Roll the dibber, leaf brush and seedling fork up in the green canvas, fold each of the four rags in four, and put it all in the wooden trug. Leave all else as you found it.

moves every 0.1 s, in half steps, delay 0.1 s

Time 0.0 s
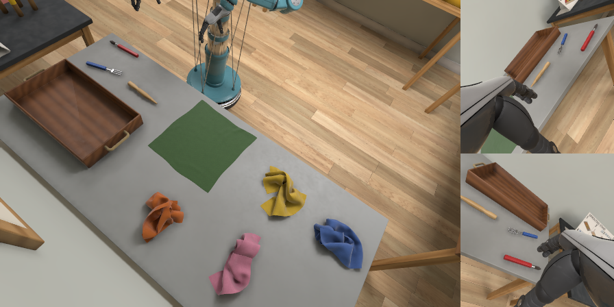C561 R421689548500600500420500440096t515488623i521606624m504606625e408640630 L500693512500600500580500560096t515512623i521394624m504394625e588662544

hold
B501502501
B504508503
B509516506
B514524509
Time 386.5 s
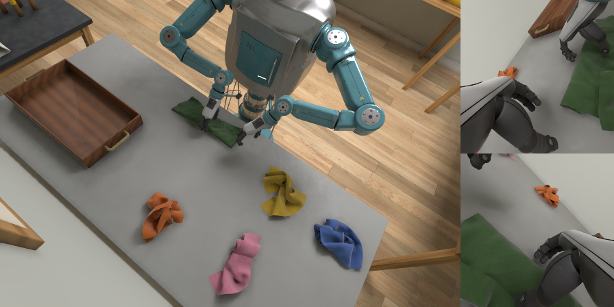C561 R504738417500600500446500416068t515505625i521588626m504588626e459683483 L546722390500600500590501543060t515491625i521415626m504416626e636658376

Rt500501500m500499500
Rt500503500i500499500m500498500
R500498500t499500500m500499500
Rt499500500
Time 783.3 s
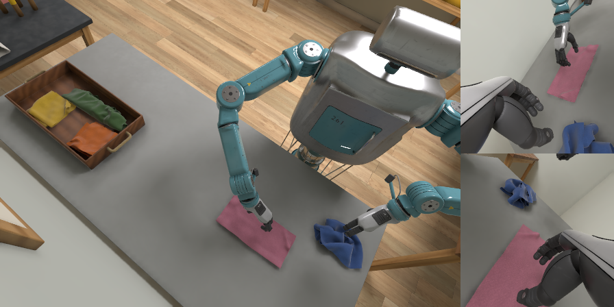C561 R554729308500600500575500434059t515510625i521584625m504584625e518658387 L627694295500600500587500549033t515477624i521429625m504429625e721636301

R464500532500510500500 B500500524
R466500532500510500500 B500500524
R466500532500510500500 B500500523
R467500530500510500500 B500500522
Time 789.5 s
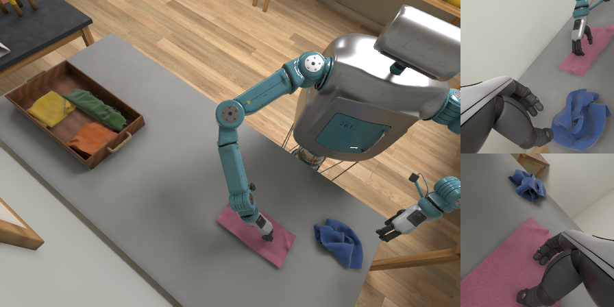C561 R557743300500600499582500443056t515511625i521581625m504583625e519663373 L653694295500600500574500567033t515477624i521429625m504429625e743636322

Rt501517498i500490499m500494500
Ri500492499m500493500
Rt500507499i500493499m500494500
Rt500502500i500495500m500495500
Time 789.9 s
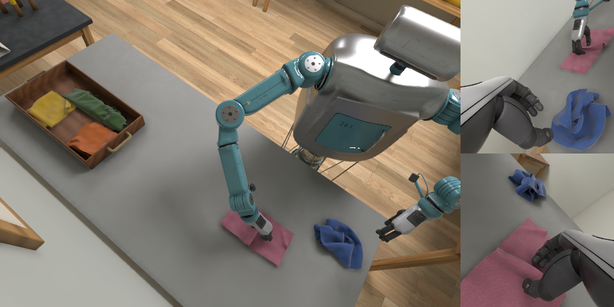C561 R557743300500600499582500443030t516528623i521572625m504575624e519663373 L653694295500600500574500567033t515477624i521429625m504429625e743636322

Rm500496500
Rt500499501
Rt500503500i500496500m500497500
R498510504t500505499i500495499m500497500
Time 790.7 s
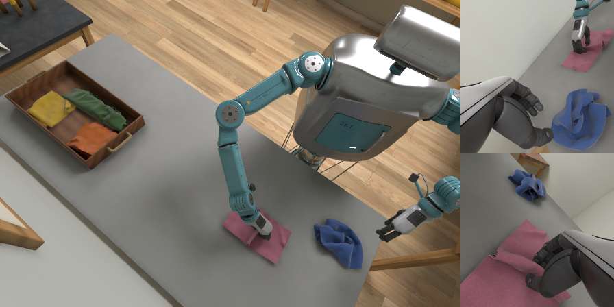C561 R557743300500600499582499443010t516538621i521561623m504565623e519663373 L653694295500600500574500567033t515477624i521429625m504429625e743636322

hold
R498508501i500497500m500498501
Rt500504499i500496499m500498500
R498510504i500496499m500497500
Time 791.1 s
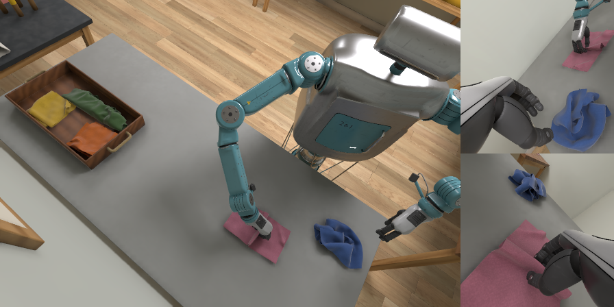C561 R557744300500600499582499443005t516540621i521558623m504562623e519663373 L653694295500600500574500567033t515477624i521429625m504429625e743636322

Rt500505499i500495499
hold
Rm500498500
R498508504t500506498i500495499
Ri500494499m500497500
hold
R498510504t500507498
Ri499494498m500497499
hold
Rt500508497i499493498
R497508502
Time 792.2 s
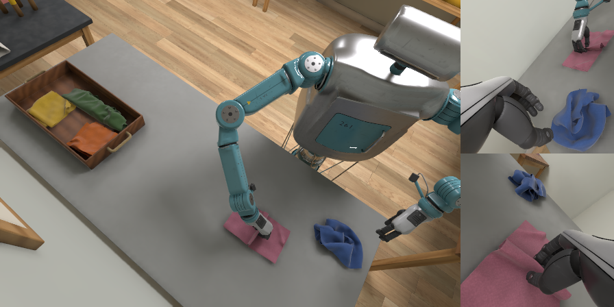C561 R557743300500600499582499443002t516541622i520557624m504558624e519663373 L653694295500600500574500567033t515477624i521429625m504429625e743636322

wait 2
R497504502
R495498503
R497488502
R498480501502500499500
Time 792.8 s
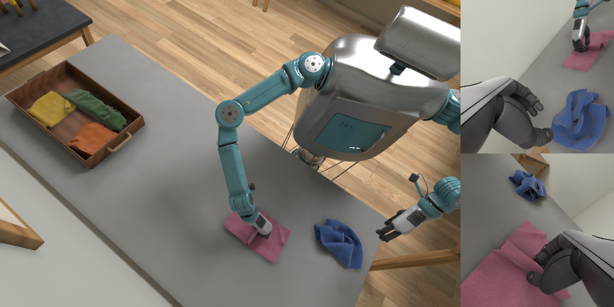C561 R556743300500600500582500443002t516541622i520556624m504558624e519663373 L653694295500600500574500567033t515477624i521429625m504429625e743636322

R500472500
R500466500
R500458500
R500450500t500509497
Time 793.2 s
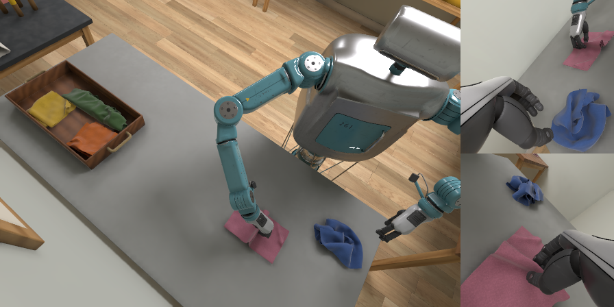C561 R557737301500600500582500443002t516541622i520556624m504558624e517660374 L653694295500600500574500567033t515477624i521429625m504429625e743636322

R500442500
R500438500m500497499
R502434499e491464504
R499430498i500493498
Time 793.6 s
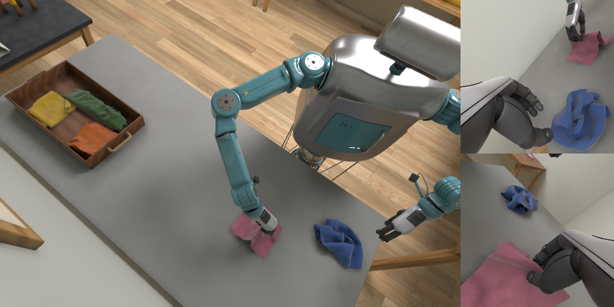C561 R557725300500600500582500443001t516541622i520557624m504557624e515655376 L653694295500600500574500567033t515477624i521429625m504429625e743636322

R499430498
R497432495
R493432493i500492497
R492434491
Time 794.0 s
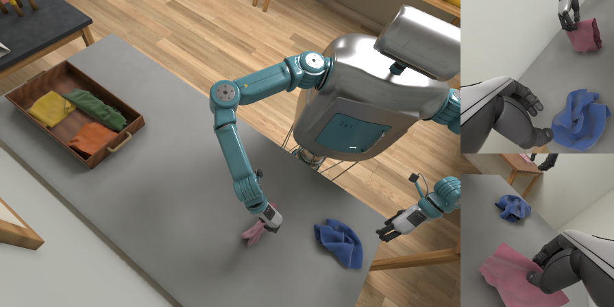C561 R556710300500600500582500443001t516541622i521557625m504557624e513649377 L653694295500600500574500567033t515477624i521429625m504429625e743636322

R492438491500502500500
R491442489
R490448488
R488454486e503478491
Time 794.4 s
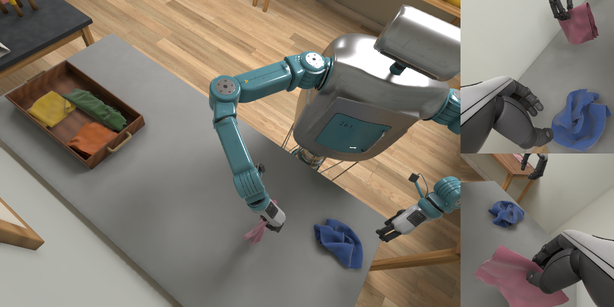C561 R554697298500600500582500443001t516541622i521556625m504557624e513644377 L653694295500600500574500567033t515477624i521429625m504429625e743636322

R488460486
R488466486
R492482491
hold
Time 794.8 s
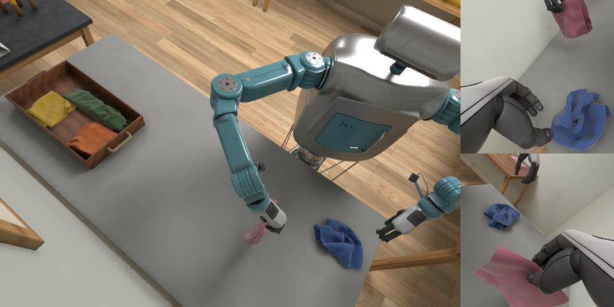C561 R552689295500600500582500443001t516541622i521556625m504557624e513641376 L653694295500600500574500567033t515477624i521429625m504429625e743636322

R500500500
hold
hold
hold
hold
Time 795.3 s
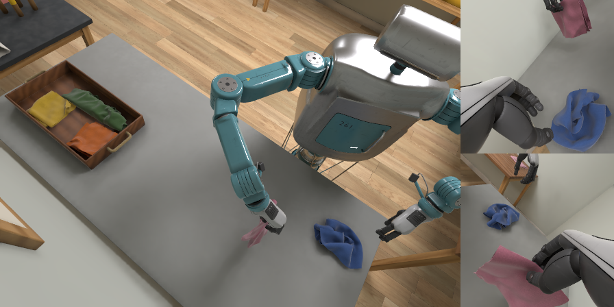C561 R552689295500600500582500443001t516541622i521556625m504557624e514640375 L653694295500600500574500567033t515477624i521429625m504429625e743636322

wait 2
B499497500
B497492500
B495486500
R497500502 B493480500
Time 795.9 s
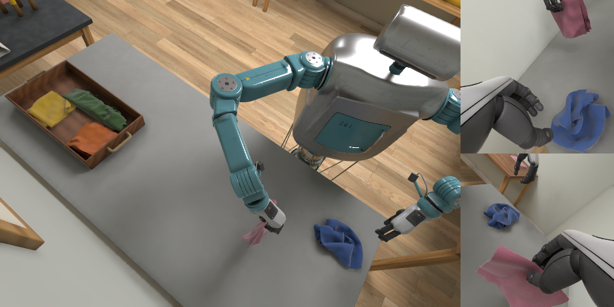C561 R551689295500600500582500443001t516541622i521556625m504557624e512640376 L652695295500600500574500567033t515477624i521429625m504429625e742636323

B490474500
B488468500
B487463500
B485459500
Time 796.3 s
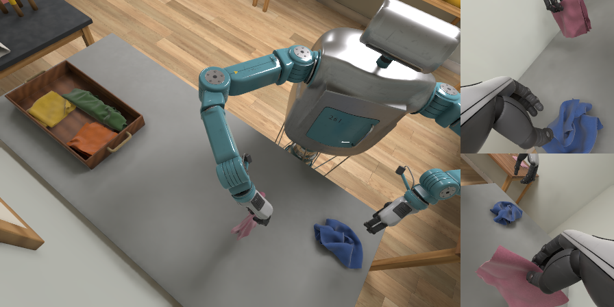C561 R541689302500600500582500443001t516541622i521556625m504557624e502640382 L642694302500600500574500567033t515477624i521429625m504429625e732636329

B484455500
B482450500
B481446500
B479443501
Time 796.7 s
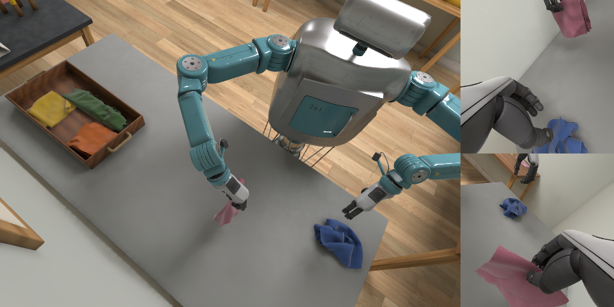C561 R523689313500600500582500443001t516541622i521556625m504557624e485640393 L625694313500600500574500567033t515477624i521429625m504429625e715636340

B478440501
B477437500
B476435500
B476433500
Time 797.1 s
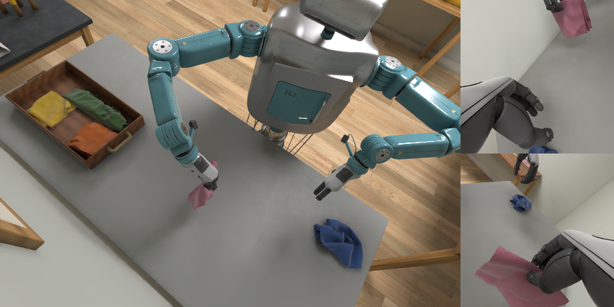C561 R500689328500600500582500443001t516541622i521556625m504557624e461640408 L601694328500600500574500567033t515477624i521429625m504429625e691636355

B476432500
B475432500
B475432500
B476432500
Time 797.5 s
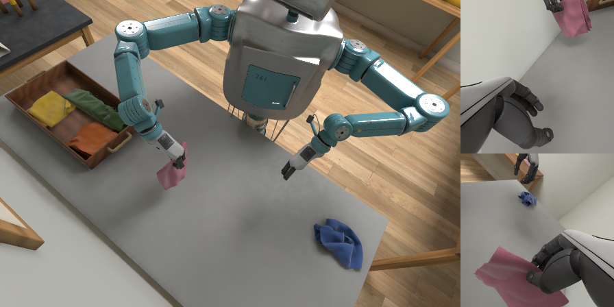C561 R473689345500600500582500443001t516541622i521556625m504557624e435640425 L574694345500600500574500567033t515477624i521429625m504429625e664636372

B476433500
B476435501
B477437501
B478439500
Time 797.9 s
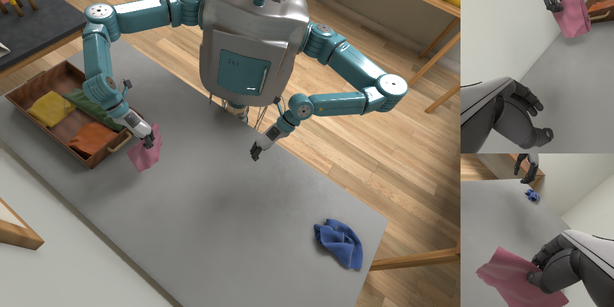C561 R446689362500600500582500443001t516541622i521556625m504557624e408641442 L548694362500600500574500567033t515477624i521429625m504429625e638636389

B479442500
B480445500
B482449500
B483453500
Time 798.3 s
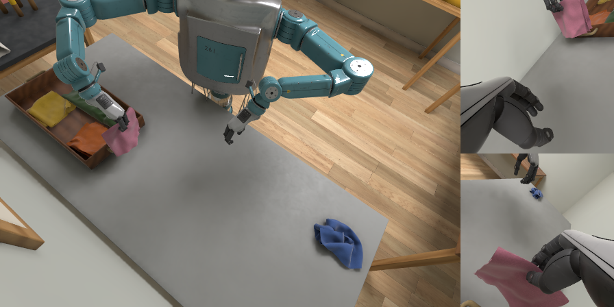C561 R423689376500600500582500443001t516541622i521556625m504557624e385640456 L525694376500600500574500568033t515477624i521429625m504429625e615636404

B484458500
B486463500
B489468500
B491473500
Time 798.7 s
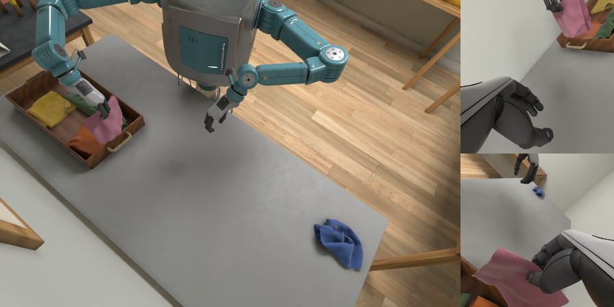C561 R406689387500600500582500443001t516541622i521556625m504557624e368641467 L508694387500600500574500568033t515477624i521429625m504429625e598636415

B492478500
B494484500
B496490500
hold
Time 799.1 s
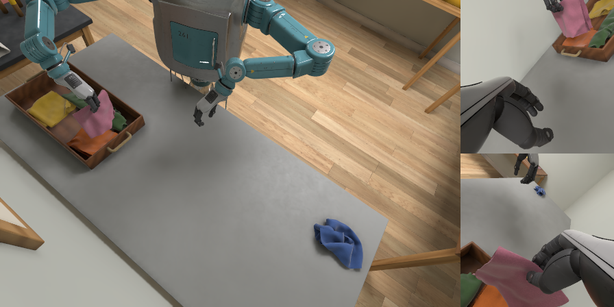C561 R397689393500600500582500443001t516541622i521556625m504557624e359641473 L499694393500600500574500568033t515477624i521429625m504429625e589636420

hold
hold
hold
hold
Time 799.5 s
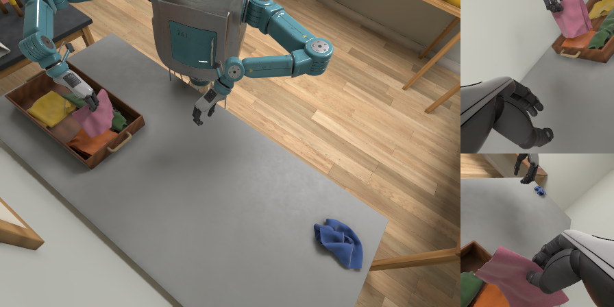C561 R397689393500600500582500443001t516541622i521556625m504557624e358641473 L498694393500600500574500568033t515477624i521429625m504429625e588636421

hold
hold
hold
hold
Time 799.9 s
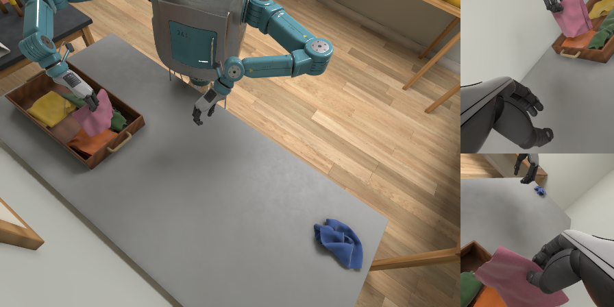C561 R397689393500600500582500443001t516541622i521556625m504557624e358640473 L498694393500600500574500568033t515477624i521429625m504429625e588636421

hold
hold
hold
hold
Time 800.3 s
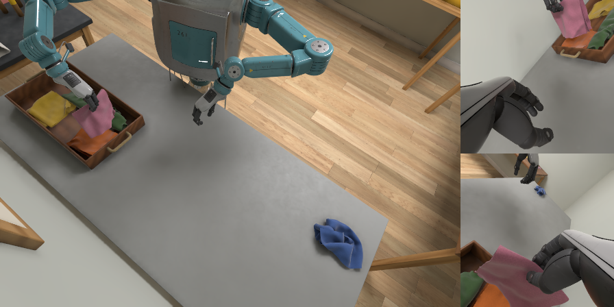C561 R397689393500600500582500443001t516541622i521556625m504557624e358640473 L498694393500600500574500568033t515477624i521429625m504429625e588636421

hold
hold
hold
hold
